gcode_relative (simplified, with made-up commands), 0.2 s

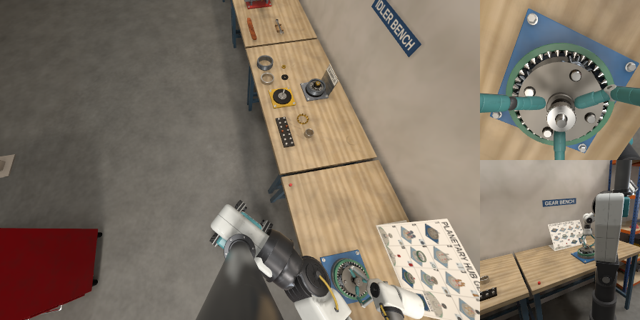R 175 -573 74, 0 0 -100, -67 74 0, 41, tips 0 -27 168, 24 13 168, -24 13 168. Base. Camera 17 22 1124, 29 22 -93, 60 -80 0

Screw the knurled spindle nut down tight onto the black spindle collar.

G91 G1 X0.2 Y0.0 Z0.0 A0.0 B0.0 C18.7 S37.4
M100 (thumb) 0.0 3.1 -0.2
M100 (index) -3.1 -1.0 -0.1
M100 (middle) 2.6 -1.1 -0.4
